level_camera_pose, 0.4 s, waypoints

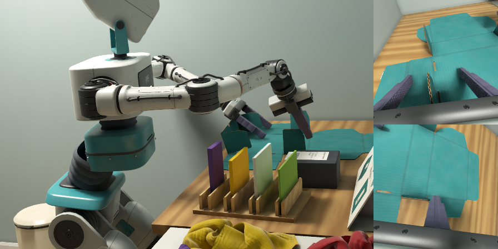R 353 479 1795, 41 87 27, 90 -34 -27, 0. L 251 532 2096, 75 62 -22, -29 1 -96, 128. Base. Camera 552, -2 23 97, 100 8 0
R588620699541587527590466473000 L563633774575562478471501404128 B500500500

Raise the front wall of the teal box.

R589621699541587527590466473000 L564637775576562481472505404128
